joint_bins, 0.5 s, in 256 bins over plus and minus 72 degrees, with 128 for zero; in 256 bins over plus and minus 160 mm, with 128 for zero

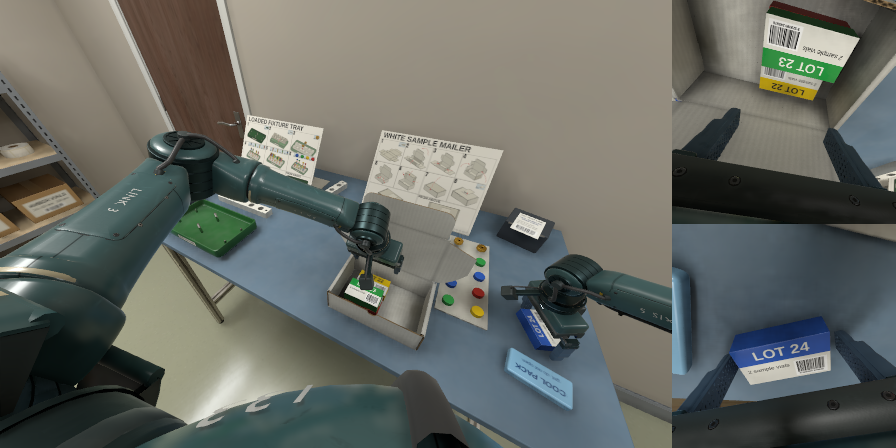R joints 79 50 -107 84 -109 71 -61, 498 -364 15, 5 -26 -97, 98 22 -1, 110. L joints 93 24 -110 104 -118 64 -100, 495 43 117, 42 -8 -91, 18 98 -1, 95. Torso joints 478. Base. Head 18 40. Camera 110 26 555, 73 24 -65, 31 -95 0

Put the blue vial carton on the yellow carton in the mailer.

128 128 128 128 128 128 128 131 128 128 128 128 128 128 128 221 128 128 128 128 128 128
